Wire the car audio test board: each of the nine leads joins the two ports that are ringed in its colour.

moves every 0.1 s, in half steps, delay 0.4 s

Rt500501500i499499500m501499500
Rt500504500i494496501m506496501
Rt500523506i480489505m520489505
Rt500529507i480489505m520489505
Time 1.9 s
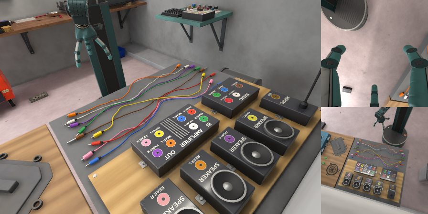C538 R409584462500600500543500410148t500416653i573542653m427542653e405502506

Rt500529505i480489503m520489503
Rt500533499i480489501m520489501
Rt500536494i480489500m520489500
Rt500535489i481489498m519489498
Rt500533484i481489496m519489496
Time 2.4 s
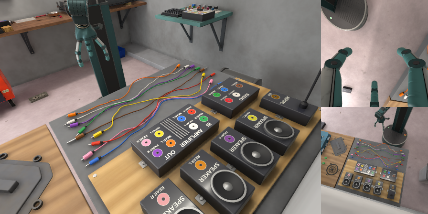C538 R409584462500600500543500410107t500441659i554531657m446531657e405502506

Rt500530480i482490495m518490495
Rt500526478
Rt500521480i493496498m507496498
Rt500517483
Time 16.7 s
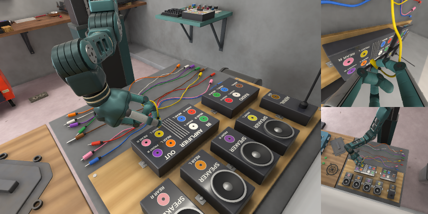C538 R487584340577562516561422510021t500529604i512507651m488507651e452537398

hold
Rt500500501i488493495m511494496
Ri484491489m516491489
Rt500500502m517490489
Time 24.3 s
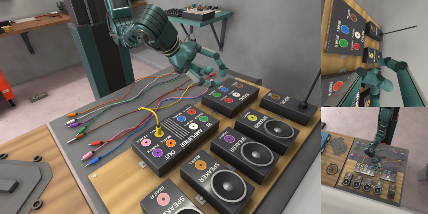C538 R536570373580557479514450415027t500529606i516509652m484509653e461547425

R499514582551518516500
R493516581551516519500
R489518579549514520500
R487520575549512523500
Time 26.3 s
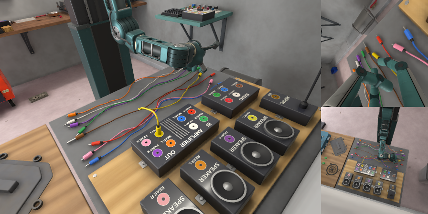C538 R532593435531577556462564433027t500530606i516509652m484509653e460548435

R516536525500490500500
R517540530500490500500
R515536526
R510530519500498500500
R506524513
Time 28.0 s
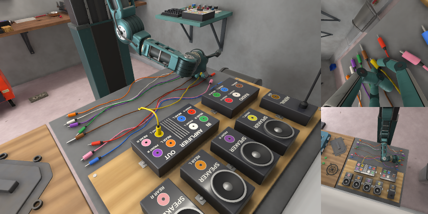C538 R536604442528576558467565431022t500530606i513507652m488507652e465547433

Rt500500498
Ri487493493
hold
hold
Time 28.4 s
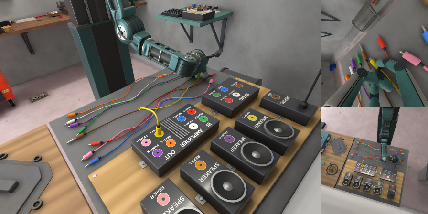C538 R536605442528576558467564431021t500529606i512507650m488507650e465547433

hold
R499490498496498501500
R502474492488498500500
R510452475478496500500
R515438454467494500500
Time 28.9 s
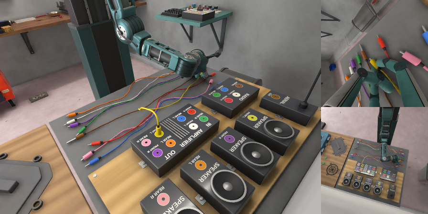C538 R536605442528576558467564431021t500530604i512507650m488507650e465547433

R523434432458494501500t500500502
R529438416453494502500t500499500
R532446407452492503500t500499499
R533452402452492503500
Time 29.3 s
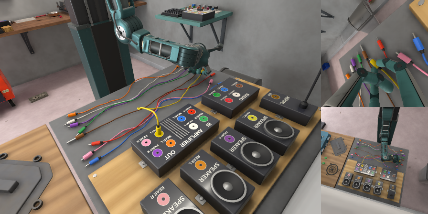C538 R538596436527585546469553421021t500529605i512507651m489506650e464548434

R532458400453492505500
R530462399451494506500
R530468399451494509500t500501501
R530472396452494510500
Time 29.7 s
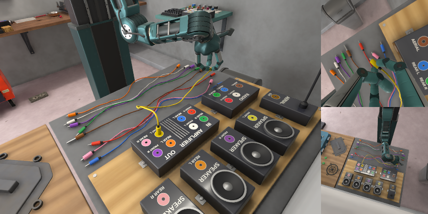C538 R544585416524596515473522406020t500529604i512507651m489506650e473545428

R529478395453492512500
R529484395451492513500
R527492396451494516500
R524498398449494517500
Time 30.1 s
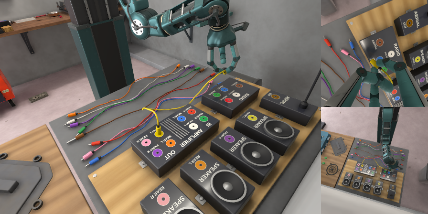C538 R551578393519597482478486403020t500529605i512507651m489506650e484540422

R520508403448494520500
R515520414451494520500
R512532435457496519500
R508540457467496515500
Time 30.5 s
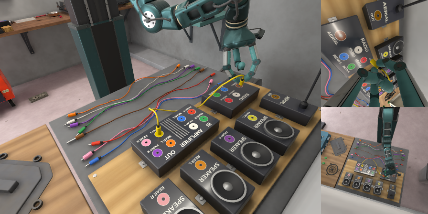C538 R556575370510586450486451414021t500530605i512507651m489506650e494534417

R503540479478496510500
R500532493487496506500
R498520501492498503500
R499510503
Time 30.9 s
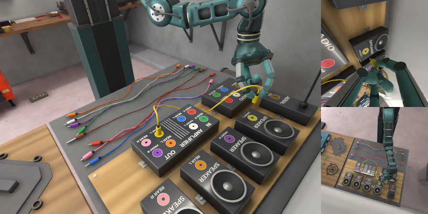C538 R559579355502569428496428431021t500530605i512507651m489506650e499530417

hold
R500502500
hold
hold
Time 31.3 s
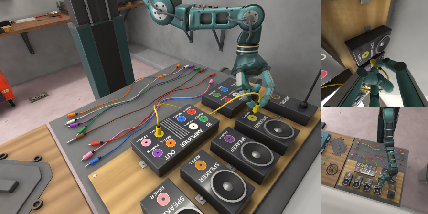C538 R559585354501562421501421438021t500529605i512507651m489506650e500529418

Ri490494498m512493496
Ri484491489m516491489
Ri483490488
Rt500500501i482490487
Rt500500502m514492490
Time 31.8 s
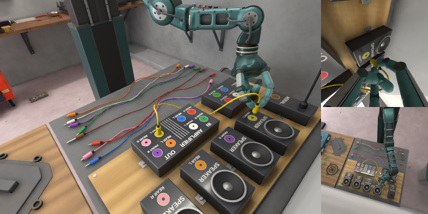C538 R559585354501562422501422438021t500530605i513507652m490506650e500529418

hold
hold
hold
hold
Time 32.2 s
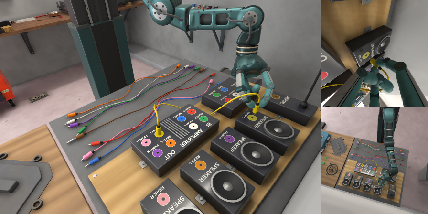C538 R559585354501562422501422438020t500530606i512507651m490506649e500529418

R498504501494500502500
R498510504487500502500
R499514506483500499500
R499512506484500498500
R498512504490500499500
R498512501
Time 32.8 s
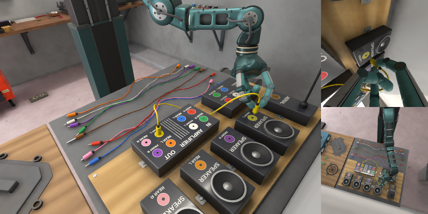C538 R559585354500560420501420440020t500530607i512507651m490506649e500530419

R500510500
R502508499
hold
R500504500
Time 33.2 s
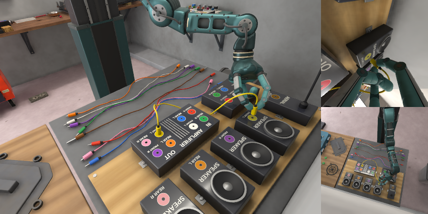C538 R558588354501552415501415448020t500530607i512507651m490506649e499531421

hold
R500502500
hold
hold
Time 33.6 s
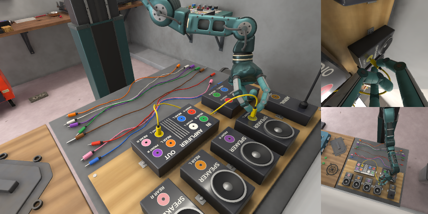C538 R559589354501552414501414448020t500530607i512507651m490506649e499531421

hold
R500504500
R500510500
R499514498
R497518499
R497520499
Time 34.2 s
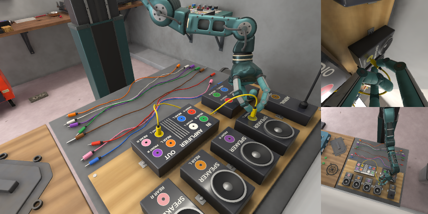C538 R559589354501552415501415448020t500530607i512507651m490506649e499531421

R497520499
hold
hold
hold
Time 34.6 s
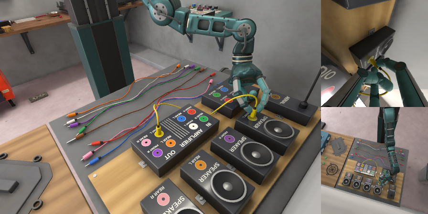C538 R559590354501551414500414449020t500530607i512507651m490506649e500531421

Ri501500498m498501498
Ri508505499m492505499
Rm492505499
R501500497i509505499m492505500
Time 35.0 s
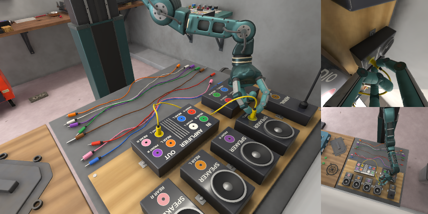C538 R559591354501551414500414449020t500530607i512507651m490506649e500530421

Rt500500498i502501502m498501503
Rt500499497i498499503m503499503
Ri495497502m505497502
Ri496498501m503498502
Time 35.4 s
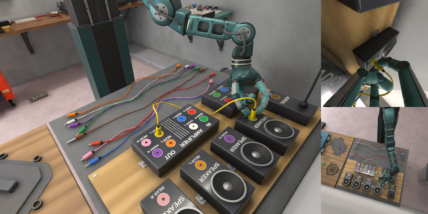C538 R558593354501552415501415448028t500530607i517510649m484509648e500531421

hold
Rt500501501i499499501
Rt500501502
hold
